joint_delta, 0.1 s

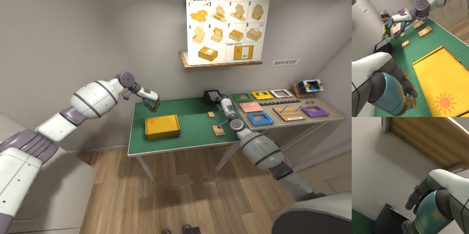R joints 21 41 -13 93 -81 -15 121, 781 -429 89, 85 -1 -53, 53 -1 85, 24, tips 21 36 153, 30 80 154, 6 80 154. L joints 76 33 -62 84 90 -69 -47, 739 56 128, 0 0 -100, -6 100 0, 0, tips 21 -51 152, 30 -66 155, 6 -64 154. Torso joints 517. Base. Head -9 49. Camera 166 -12 686, 65 -10 -75, -15 -99 0

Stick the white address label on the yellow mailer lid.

R522490494471461510535500t500500500i500500500m500501500 L500499500498500500499500t500497500i499501499m500500500 B500500500 E500500
